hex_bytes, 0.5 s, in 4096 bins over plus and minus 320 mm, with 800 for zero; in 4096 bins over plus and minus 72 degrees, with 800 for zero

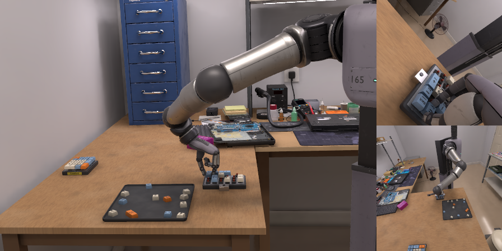R 44 428 1290, 0 100 0, 99 0 -17, 6, tips 13 25 105, 13 49 106, 5 37 59, -8 34 52. Base. Camera 464, -1 21 98, 100 5 0

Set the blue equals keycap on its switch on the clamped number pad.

8028037ED8018097E6DFC7FF7D18057F883080B800800800800800800800800800
